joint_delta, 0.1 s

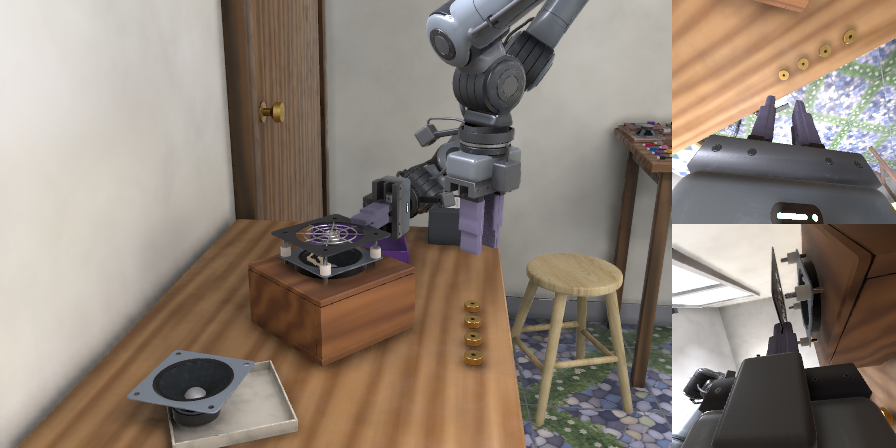R joints 32 2 -87 49 14 32 130, 451 219 156, 30 95 0, 0 0 -100, 1. L joints 56 76 -93 128 -64 -28 -80, 261 339 187, 0 0 -100, -58 -82 0, 26. Torso joints 608. Base. Camera 219 1211 508, 25 -91 -33, -97 -26 -2

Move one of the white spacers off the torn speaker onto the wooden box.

R525549477595515448523499 L512480508473487516499500
